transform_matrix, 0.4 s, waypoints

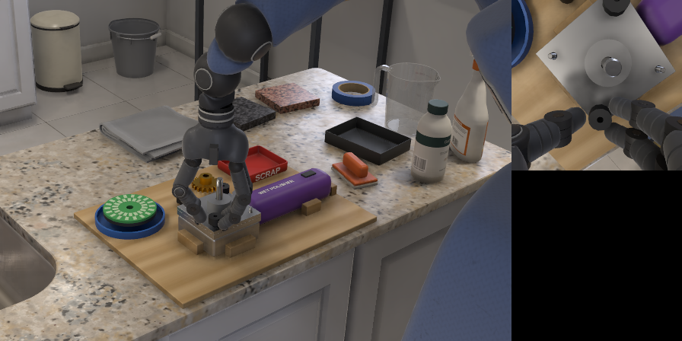R 624 63 1009, 0 1 -100, -68 -73 -1, 21, tips 0 -23 176, 15 22 179, -15 20 179. Base. Camera -369 880 1784, 65 -60 -47, -66 -75 4
matrix: 0.735 -0.678 -0.004 0.624 -0.678 -0.735 0.011 0.063 -0.010 -0.006 -1.000 1.009; gripper: 0.021; thumb: 0.000 -0.023 0.176; index: 0.015 0.022 0.179; middle: -0.015 0.020 0.179
base: 0.000 0.000 0.000

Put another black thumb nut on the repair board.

matrix: 0.036 -0.999 -0.003 0.625 -0.999 -0.036 0.011 0.061 -0.011 0.003 -1.000 1.009; gripper: 0.024; thumb: 0.000 -0.023 0.177; index: 0.015 0.023 0.179; middle: -0.015 0.023 0.178
